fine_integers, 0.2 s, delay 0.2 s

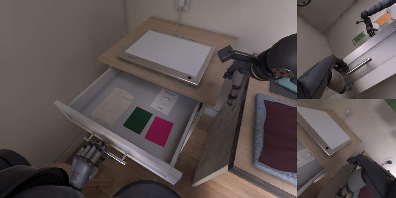R 492 -155 901, 0 0 -100, 100 0 0, 96, tips 15 -12 123, 21 106 124, 4 106 125, -13 107 122, -28 104 102. L 247 223 705, 90 -22 -37, -36 9 -93, 40, tips 15 -19 125, 21 -74 125, 4 -74 125, -13 -75 121, -28 -77 109. Base. Head 15 52. Camera 123 19 1243, 59 16 -79, 26 -97 0
49241,-15492,90122,-22208,-22207,15,9600,1492,-1201,12307,2112,10563,12425,393,10632,12533,-1256,10666,12163,-2815,10435,10224,24708,22265,70541,-13289,16946,-11477,4044,1514,-1890,12474,2079,-7423,12548,353,-7446,12522,-1278,-7514,12149,-2759,-7730,10897,0,0,0,2603,9091

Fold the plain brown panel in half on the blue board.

49226,-15490,90139,-22209,-22209,10,9600,1492,-1200,12307,2112,10562,12425,393,10631,12533,-1256,10666,12164,-2815,10434,10224,22008,22951,71469,-13275,16951,-11473,4029,1530,-1894,12481,2075,-7426,12550,360,-7429,12444,-1283,-7522,12145,-2759,-7742,10891,2,0,0,2606,9091
